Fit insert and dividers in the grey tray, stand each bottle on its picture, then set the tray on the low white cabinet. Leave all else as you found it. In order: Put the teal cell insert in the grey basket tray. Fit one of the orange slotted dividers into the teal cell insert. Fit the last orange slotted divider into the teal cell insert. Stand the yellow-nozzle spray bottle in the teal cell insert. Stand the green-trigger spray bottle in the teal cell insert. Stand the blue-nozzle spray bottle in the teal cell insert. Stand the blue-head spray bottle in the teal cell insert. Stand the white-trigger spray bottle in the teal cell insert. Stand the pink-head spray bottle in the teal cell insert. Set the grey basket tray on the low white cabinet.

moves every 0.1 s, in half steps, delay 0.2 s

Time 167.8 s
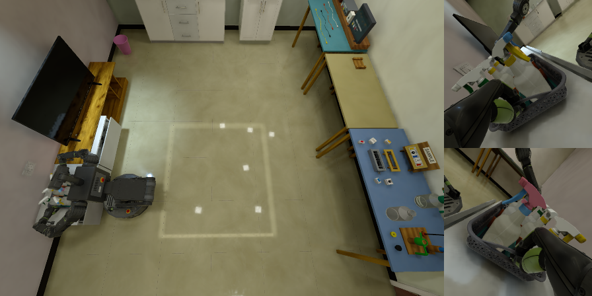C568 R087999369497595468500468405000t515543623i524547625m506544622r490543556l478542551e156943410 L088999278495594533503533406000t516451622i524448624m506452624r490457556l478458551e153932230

Rt500499500i500501500m500501500 Lt500501500i501499500m500499500
Rt500497500i501504500m500503500 Lt500514501i502489500m500486501r500501502l500500502
Rt499495500i500505500m500505500 Lt499521501i500486500m501481501r500502506l501502505
Rt499483501i501518501m500518502r500499502l500498504 Lt499520502i500487500r500502505l500501503
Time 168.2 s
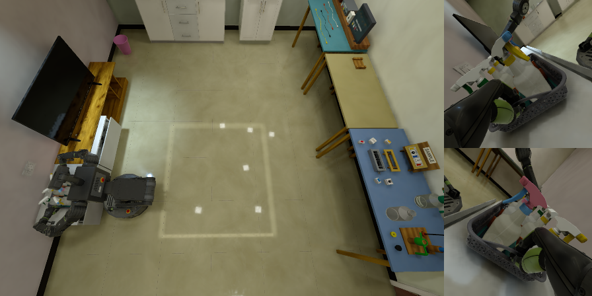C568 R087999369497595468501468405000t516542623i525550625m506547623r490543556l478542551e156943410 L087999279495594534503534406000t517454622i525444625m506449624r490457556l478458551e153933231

Rt499484501i499513500m501520502r500498506l500499503 Lt499519502i499493500m500490500r500503504l501502505
Rt499482502i499513500m500516502r500499504l501498506 L502500499t500507501m500496500r500502503l500501504
Rt499490501m500508501r500499503 Lr500501503
Rt500497500r500500502l500500503 Ll500500502
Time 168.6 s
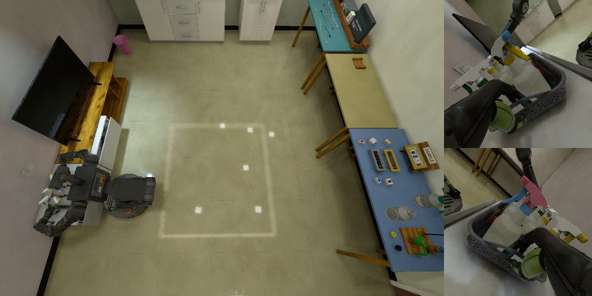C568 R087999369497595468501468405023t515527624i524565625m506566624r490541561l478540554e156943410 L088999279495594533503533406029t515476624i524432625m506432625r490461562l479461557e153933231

Rl500500502 Lt500499500r500500502
Rt500501500r500500502l500500502 Lr500500502
Rr500500502 Lr500499501
Lr500499501
Rr500500502
hold
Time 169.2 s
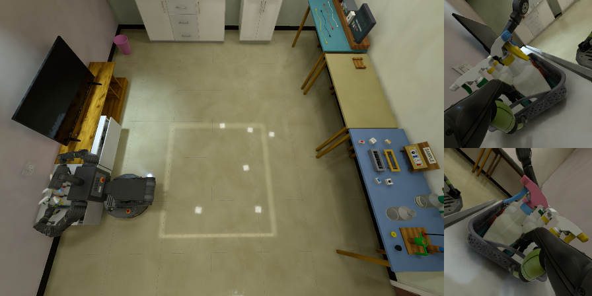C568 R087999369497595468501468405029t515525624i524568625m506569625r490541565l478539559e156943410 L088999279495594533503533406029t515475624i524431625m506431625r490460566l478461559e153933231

hold
R502476506r500499501 L502478493
R504456514 L502456485
R505446519l500500501 L503446481
R504446522t500494500i500506500m500506500 L503446479t500507500i500493500m500493500
R502442531t500491500i500509500m500509500 L501442466t500509500i500491500m500491500
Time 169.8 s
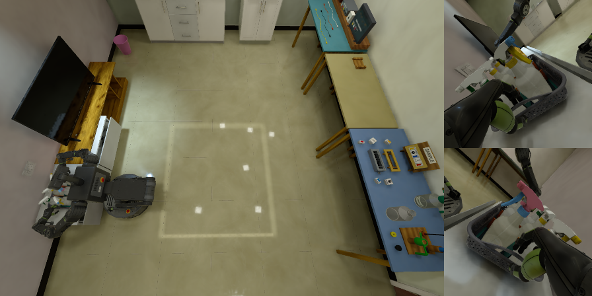C568 R087996371496595468501468405029t515525624i524568625m506569625r490540566l478539559e158942414 L088995277495594533503533406029t515475624i524431625m506431625r490460566l478461559e155929226

R503436543 L502436454e509460464
R504432553 L502434448e510460466
R502436553 L502436448
R501448543 L503448456
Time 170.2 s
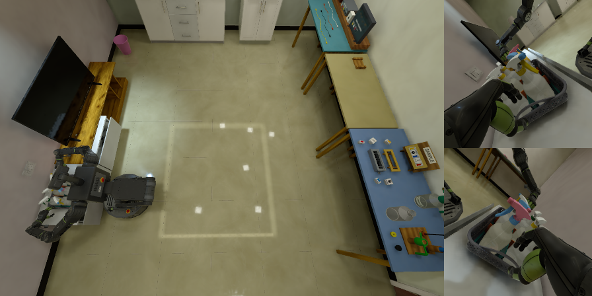C568 R088983379496595468501468405045t515517624i524577625m506577625r490540566l478539560e159938421 L088982268495594533503533406045t515483624i524423625m506423625r490460566l478461559e157921218

R502462531 L502462468
R502478516 L502478483
hold
hold
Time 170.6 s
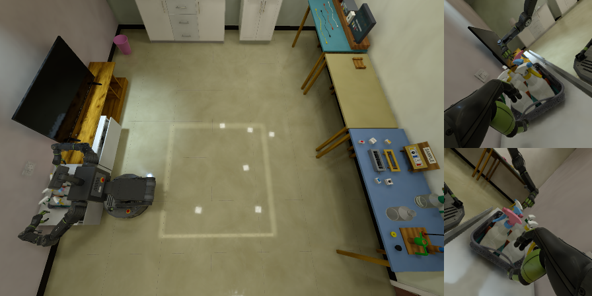C568 R088972388496595468501468405046t515516624i524577625m506578625r490540566l478539560e159934425 L089972260495594533503534406046t515484624i524422625m506422625r490460566l478461559e159918214

hold
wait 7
R501498502
hold
hold
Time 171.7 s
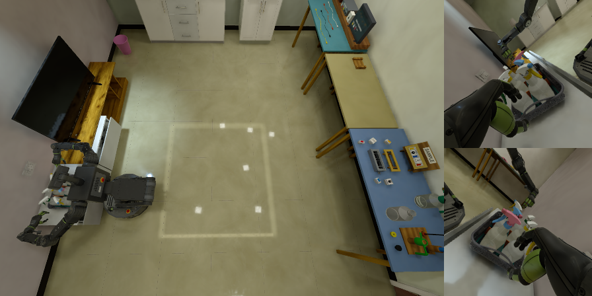C568 R088972388497595468501468405047t515516624i524577625m506578625r490540566l478539560e159934425 L089971260495594533502534406046t515484624i524422625m506422625r490460566l478461559e159918214

hold
hold
hold
hold
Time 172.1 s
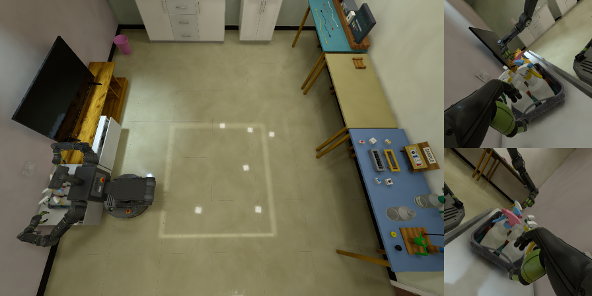C568 R088972388497595468501468405047t515516624i524577625m506578625r490540566l478539560e159934425 L089971260495594533502534406046t515484624i524422625m506422625r490460566l478461559e159918214

done
